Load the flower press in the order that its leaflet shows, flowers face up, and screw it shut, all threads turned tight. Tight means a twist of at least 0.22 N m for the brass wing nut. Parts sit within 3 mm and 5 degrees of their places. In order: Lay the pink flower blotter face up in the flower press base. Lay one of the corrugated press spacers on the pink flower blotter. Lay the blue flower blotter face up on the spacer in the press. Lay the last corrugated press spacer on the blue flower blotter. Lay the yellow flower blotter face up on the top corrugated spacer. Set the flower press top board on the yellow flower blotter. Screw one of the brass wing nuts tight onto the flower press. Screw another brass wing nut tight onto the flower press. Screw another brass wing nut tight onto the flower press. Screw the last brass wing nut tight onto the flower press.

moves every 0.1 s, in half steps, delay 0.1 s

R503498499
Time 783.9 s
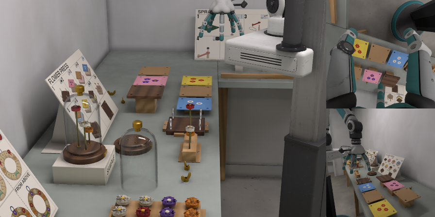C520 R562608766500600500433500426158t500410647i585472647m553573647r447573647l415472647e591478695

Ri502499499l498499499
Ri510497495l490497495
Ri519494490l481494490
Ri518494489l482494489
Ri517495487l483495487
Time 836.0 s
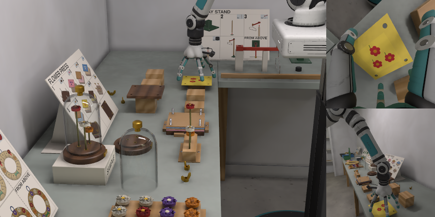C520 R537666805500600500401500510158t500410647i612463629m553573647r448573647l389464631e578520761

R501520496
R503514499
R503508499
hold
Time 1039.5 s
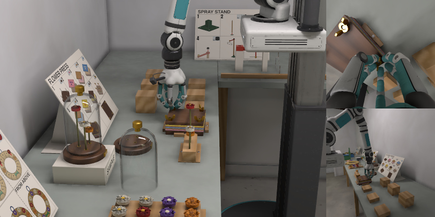C520 R508662695500600500519500598022t500481647i518494647m511515646r489515647l482494646e540503706

R502490501500488500500
R502478501500468500500
R504474500499442502500r498500500
R511480498500416500500r500501500
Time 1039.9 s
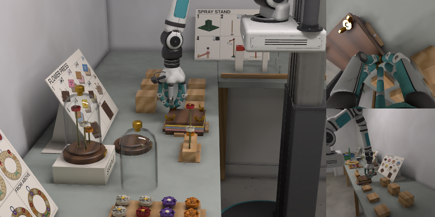C520 R508660695500600500507500600022t500481646i518494647m511515646r488515647l482494646e541501706

R511490500500400500500t500500501r501501500
R506496500500396500500
R502498501500396500500r501500500
R501498503500396500500
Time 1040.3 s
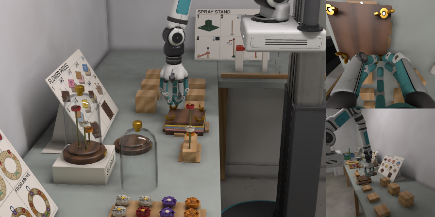C520 R510657695500600500441500580022t500481647i518494647m511515646r488516647l482494646e543499706

R501498503500396500500
R501498503500396500500
R502498501500396500500
R502498501500396500500
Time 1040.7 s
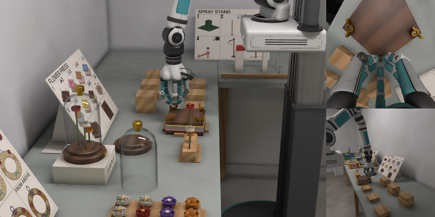C520 R510657695500600500401500514022t500481647i518494647m511515646r488515647l482494646e543499706

R502498501500396500500
R501498503500396500500
R503498503500396500500
R503498503500396500500
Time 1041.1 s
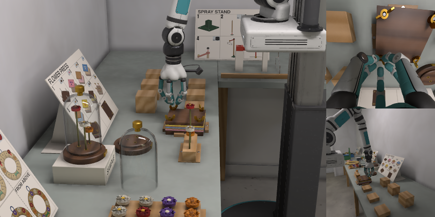C520 R510657695500600500421500439022t500481647i518494647m511515646r488515647l482494646e543499706

R501498503502396501500
R499498504502396501500
R499500504500396500500
R497500503500396500500
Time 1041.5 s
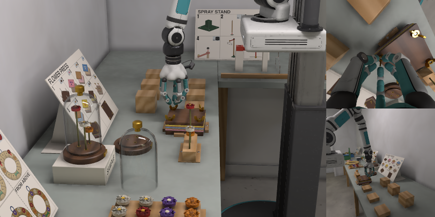C520 R509657695500600501488501401022t500481647i518494647m511515646r488515647l482494646e543499706

R497500503500408500500
R499502502500428500500
R500512500500456500500
R502524501
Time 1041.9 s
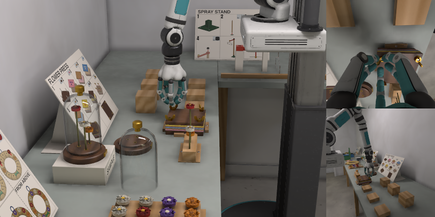C520 R508658695500600501553500415022t500481647i518494647m511515646r488515647l482494646e543499706

R501520503499524502500
R504508506499570502500
R506500507500598500500
R506498507498606499500
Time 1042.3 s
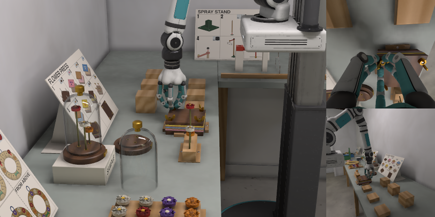C520 R508662695500600500538500407022t500481647i518494647m511515646r488516647l482494646e540502706

R507498505497606501500i501501500
R507498503500604500500
R507498503500600500500r500498499
R507500503500600500500i501501500r500497499
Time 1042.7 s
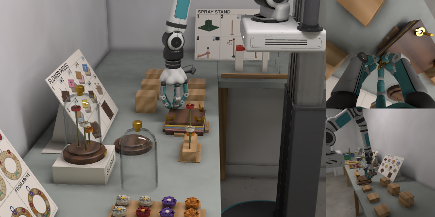C520 R509662696500600500460500408023t500481647i518493647m511515646r489517647l482494646e540502706

R506498502500582500500i501502500
R504498501500542500500
hold
Rr499497499
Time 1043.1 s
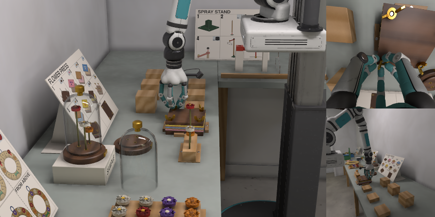C520 R510662696500600500417500444022t500481647i518494647m511515646r489517647l482494646e540502706

hold
R504498501500520500500
R504498500500560500500
R505498498500588500500r499497499
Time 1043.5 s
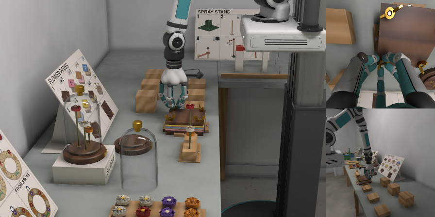C520 R510662696500600500414500449022t500481647i519494647m511515646r489516647l482494646e540502706

R505498498500598500500
R504498500497600501500r500497499
R503498499497600501500
R503498497500600500500
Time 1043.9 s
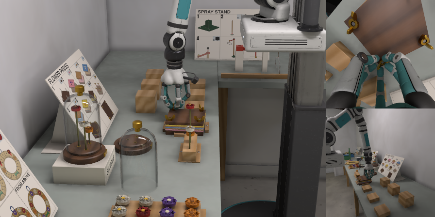C520 R511662695500600500402500518022t500481647i518494647m511515646r488515646l482494646e541502705

R503498497500600500500
R501498496500600500500r500498500
R501498496500602500500
R499498497500604500500
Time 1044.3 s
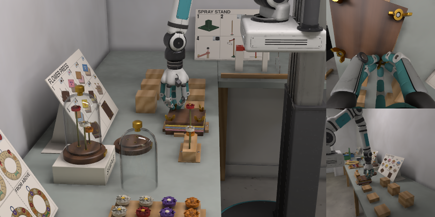C520 R511662694500600500441500581022t500481647i519493647m511515646r488515647l482494646e541502705

R499498497499604502500r500498499
R499498497499602502500i501503500
R498498499500596500500i501505500
R498498499500586500500
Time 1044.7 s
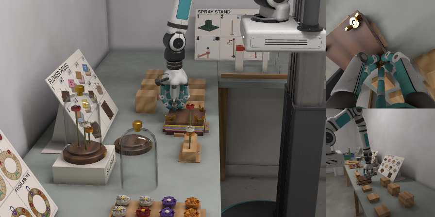C520 R510662693500600500515500599023t500481647i518491647m511515646r490518647l482494646e541502704

R497498501499568502500r498493498
R499498502499550502500r498492498
R501498503500528500500i503508500r498491498
R502498501500510500500i504510500r495488498
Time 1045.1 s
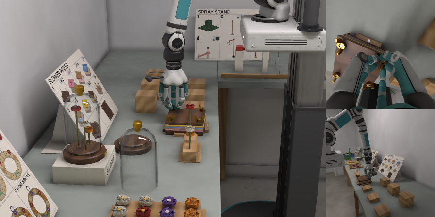C520 R510662693500600500562500578025t500481647i515487646m511515646r492522647l482494646e541502704

Ri504511500r494487497
Ri505512500r493485497
Ri505513500
Ri506514499r493484496
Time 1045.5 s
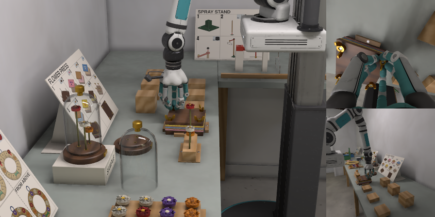C520 R510662693500600501565499576025t500481647i516487646m511515646r493522647l482494646e541502704

Ri506514500r492483496
Ri506515500
Ri506516500r494484495
Rr494483495
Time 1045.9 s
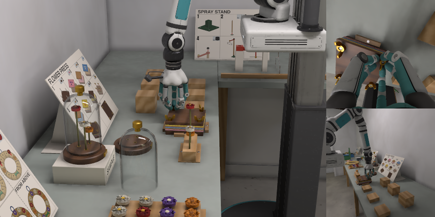C520 R510662693500600501565499576024t500481647i517489646m511515646r491520647l482494646e541502704

Ri506517499r493482495
R501498503500508500500i506518499
R501498503498528499500i506518499r493481494
R501498503497542501500i506519499r493480494
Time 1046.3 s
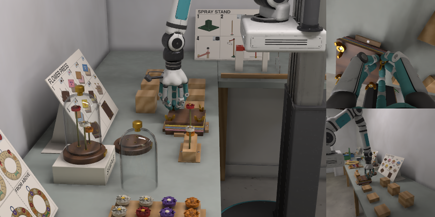C520 R509662693500600501566499575024t500481647i517490646m511515646r491520647l482494646e541503704

R501498503499530502500
Ri507520498r492479493
Rr492478493
R504498501500504500500i507521498r492477492
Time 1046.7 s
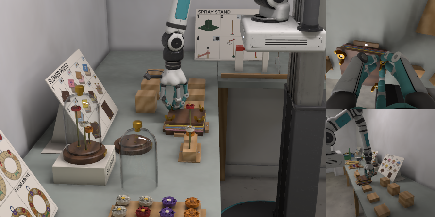C520 R509662693500600500579500562024t500481647i517490647m511515646r491520647l482494646e541502704

Ri507522498
Rr491476492
Ri508523498
Ri508524498r491475491
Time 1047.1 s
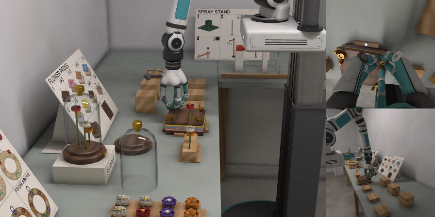C520 R509662693500600500579500562024t500481647i517490646m511515646r490519647l482494646e541502704

Rr491475491
Ri508525497r491475490
Ri508525497r491474490
R502498501500492500500t500497499i509525496m501502500r489476490l498499500
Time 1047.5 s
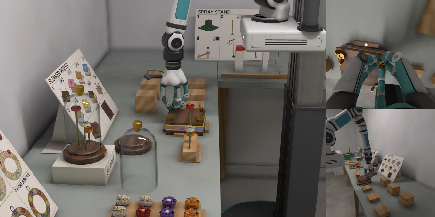C520 R509662693500600500578500562023t500481647i518492647m511515646r490518647l482494646e541502704

R504498501500452500500t500494499i513523496m503505500r487479490l495498500
R506498502500418500500t500491500i517521496m505508500r484483491l492497500
R507496503500418500500t500490500i521517496m507509500r483489492l490497500
R506494502499436502500t500489500i525513497m507509500r482495493l489496500
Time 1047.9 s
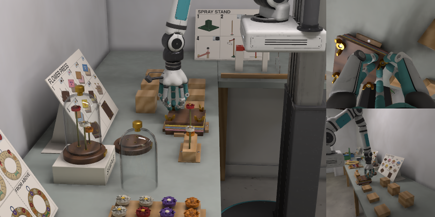C520 R510662693500600500552499586031t500475646i522498645m514519646r482513644l478493646e540503704

R504496506500462500500t500489500i515495500m507510501r495517504l488497500
R501494503500482500500t500489500i504480503m507510500r501525507l488497500
R502484501500490500500t500489500i501479503m507510500r502524507l488497500
R504472501500492500500t500489500i503484502m507509500r498519503l489496500
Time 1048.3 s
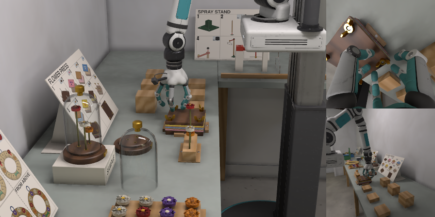C520 R510661693500600500520500598059t500461646i545502645m522531646r470519643l464488646e541502704

R510456502500492500500t500489500i507490501m507509500r498516501l489496500
R519442501500492500500t500491500i508494500m506508500r497513500l490497500
R530426499500492500500
R541416499500492500500
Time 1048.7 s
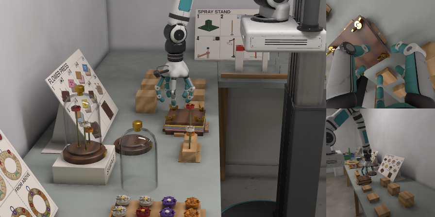C520 R512652693500600500514500599087t500448646i549485647m530541646r469541646l451484646e548495706

R548414497500492500500i501499500
R550418498500492500500
R544428498499492497500
R537442499499492497500
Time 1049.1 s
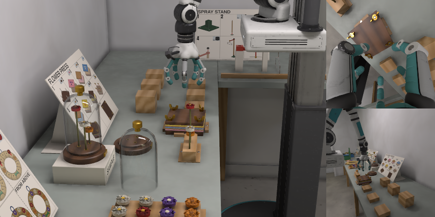C520 R522634692499600500508500600093t500445646i552483646m532544646r468544646l448483646e566481711

R528458500501492498500
R517472500500492500500
R508486501
hold
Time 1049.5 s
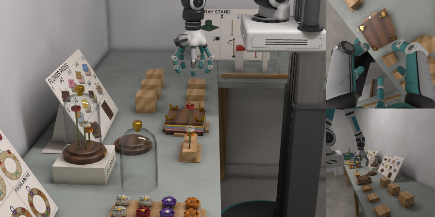C520 R528624692500600500501500600093t500445646i552483646m532544646r468544646l448483646e578476715

hold
hold
hold
hold
